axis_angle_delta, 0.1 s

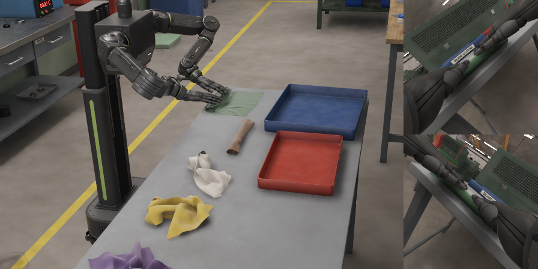R 404 -51 804, 30 22 -93, 90 25 35, 25, tips 47 87 63, 22 120 82, 4 129 86, -15 121 82, -34 105 70. L 405 57 803, 30 -22 -93, -90 27 -35, 24, tips 46 -88 62, 23 -121 81, 3 -128 85, -15 -122 82, -34 -103 72. Base. Camera 1131 -2222 1757, -29 86 -43, 95 30 -5

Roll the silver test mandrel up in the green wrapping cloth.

right position: -0.1 0.0 -0.3; rotation: -0.22 0.95 0.24 0.3; gripper: 2.4; thumb: 0.0 0.0 0.0; index: 0.0 -0.2 0.2; middle: 0.0 0.0 0.0; ring: 0.0 -0.1 0.1; little: 0.0 0.0 0.1
left position: 0.0 0.0 -0.3; rotation: 0.30 0.94 -0.16 0.3; gripper: 2.3; thumb: 0.0 0.0 0.0; index: 0.0 0.3 0.4; middle: 0.0 0.0 0.0; ring: 0.1 0.0 0.1; little: 0.1 0.0 0.0
base: 0.0 0.0 0.0
